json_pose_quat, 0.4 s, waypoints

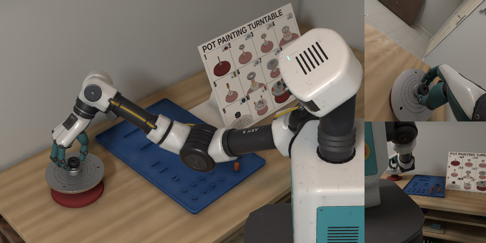R 643 -323 849, 0 -1 -100, 73 68 -1, 33, tips 15 22 124, 24 71 125, 6 71 125, -10 40 64, -21 39 58. Base. Camera 228 850 1930, 8 -78 -62, -99 -10 0
{"arm": {"position": [0.643, -0.323, 0.849], "rotation": [0.004, 0.399, 0.917, -0.005], "gripper": 0.033, "thumb": [0.015, 0.022, 0.124], "index": [0.024, 0.071, 0.125], "middle": [0.006, 0.071, 0.125], "ring": [-0.010, 0.040, 0.064], "little": [-0.021, 0.039, 0.058]}, "base": [0.000, 0.000, 0.000]}

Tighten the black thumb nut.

{"arm": {"position": [0.644, -0.323, 0.849], "rotation": [0.002, 0.186, 0.982, -0.001], "thumb": [0.015, 0.023, 0.124], "index": [0.023, 0.071, 0.125], "ring": [-0.010, 0.040, 0.066], "little": [-0.021, 0.039, 0.060]}}
